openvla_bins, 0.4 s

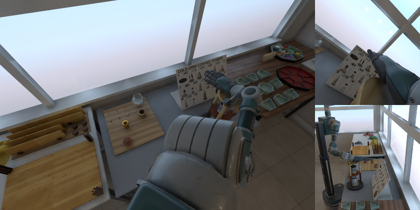R 315 -88 796, -21 19 96, -39 -91 10, 28, tips 56 104 74, 26 141 100, 4 153 102, -17 145 97, -40 123 85. Base. Head -61 53. Camera 846, 0 -60 -80

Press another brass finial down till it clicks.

127 124 120 127 126 128 74 128 128 128 128 128 128 128 128 128 128 128 128 128 128 128 128 128 128 128 128
